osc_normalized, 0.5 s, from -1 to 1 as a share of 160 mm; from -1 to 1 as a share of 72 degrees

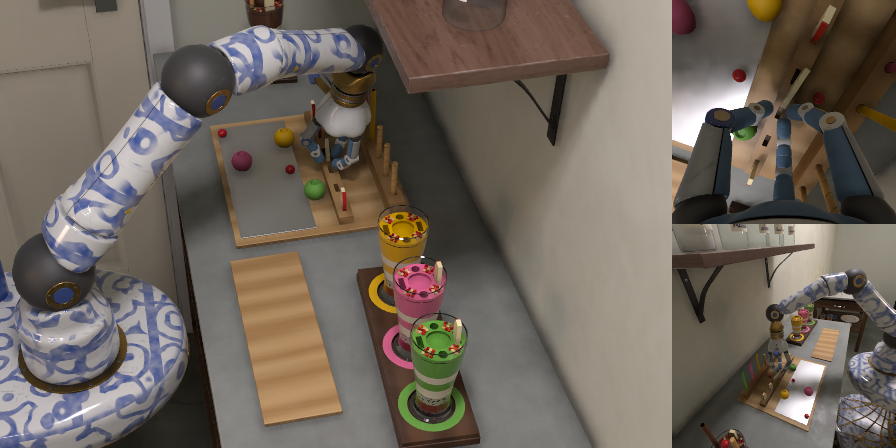R 518 287 890, -11 21 -97, 99 -9 -13, 14, tips 0 -23 147, 10 6 146, -10 6 147. Base. Camera 207 -1151 2053, 16 73 -67, 98 -21 0

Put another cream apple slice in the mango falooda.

[0.003, 0.019, -0.009, 0.090, -0.042, -0.019, 0.80, 0.000, 0.000, 0.000, 0.000, 0.000, 0.000, 0.000, 0.000, 0.000, 0.000, 0.000, 0.000]
